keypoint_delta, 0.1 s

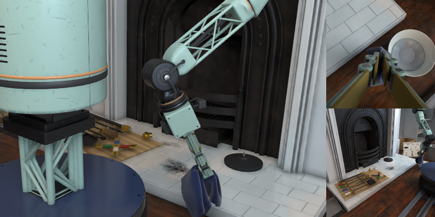R 148 542 1116, 44 89 9, 14 3 -99, 9. Base. Camera 794, 1 30 95, 100 -3 0

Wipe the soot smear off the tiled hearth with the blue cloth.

R477499533493503503497501512
